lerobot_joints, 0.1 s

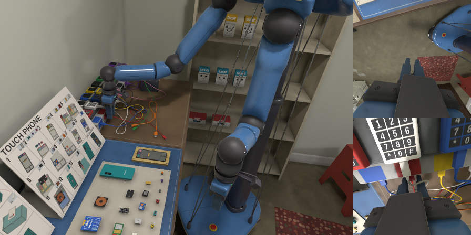R joints -1 29 62 0 -91 24, 605 -206 43, 0 0 -100, -39 -92 0, 25. L joints 46 2 113 0 -115 -92, 324 468 112, 0 0 -100, -72 -70 0, 13. Torso joints 786. Base. Camera 656 936 792, -28 -78 -55, -96 28 8
{"right_j1.pos": -1.0, "right_j2.pos": 28.6, "right_j3.pos": 62.2, "right_j4.pos": 0.0, "right_j5.pos": -90.6, "right_j6.pos": 23.7, "right_grip.pos": 26, "left_j1.pos": 46.0, "left_j2.pos": 1.6, "left_j3.pos": 112.9, "left_j4.pos": 0.0, "left_j5.pos": -114.6, "left_j6.pos": -91.8, "left_grip.pos": 14, "t1.pos": 785.6, "forward.pos": 0.0, "left.pos": 0.0, "turn_left.pos": 0.0}

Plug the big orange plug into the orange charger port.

{"right_j1.pos": -1.6, "right_j2.pos": 26.0, "right_j3.pos": 67.8, "right_j4.pos": 0.0, "right_j5.pos": -93.6, "right_j6.pos": 24.3, "right_grip.pos": 26, "left_j1.pos": 46.1, "left_j2.pos": 1.5, "left_j3.pos": 113.0, "left_j4.pos": 0.1, "left_j5.pos": -114.6, "left_j6.pos": -91.9, "left_grip.pos": 14, "t1.pos": 785.6, "forward.pos": 0.2, "left.pos": -0.1, "turn_left.pos": 0.0}
